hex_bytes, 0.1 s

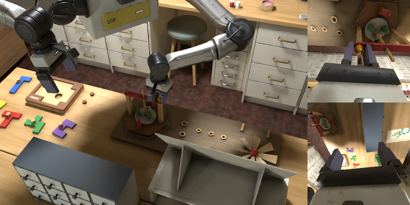R -304 624 722, 19 98 -10, -34 -3 -94, 94. L -26 957 958, 0 100 0, -87 0 48, 29. Base. Camera 1149, -4 72 70, 100 5 0

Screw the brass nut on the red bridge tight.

8008008008008008000007FF7FF80B802803588B0F800800800
